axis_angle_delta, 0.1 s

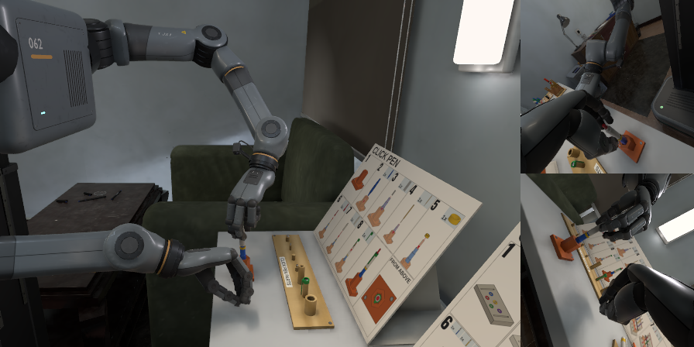R 469 -121 52, 56 -13 -82, 74 52 42, 0, tips 17 41 123, 24 52 124, 6 50 124, -13 51 121. L 469 28 117, -1 0 -100, 41 91 0, 24, tips 17 -27 124, 25 -67 125, 6 -67 124, -13 -40 66. Base. Camera 503 -678 466, 0 95 -30, 100 1 3

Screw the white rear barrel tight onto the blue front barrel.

right position: 0.0 0.0 0.0; thumb: 0.0 0.3 0.0; index: 0.0 -0.3 -0.1; middle: 0.0 0.0 -0.1; ring: -0.1 0.1 0.0
left position: -0.2 -0.2 0.0; rotation: 0.00 -0.01 1.00 29.0; gripper: 2.4; thumb: 0.0 0.0 0.0; index: 0.0 -0.1 0.0; middle: 0.0 -0.1 0.0; ring: 0.0 0.0 0.0
base: 0.0 0.0 0.0
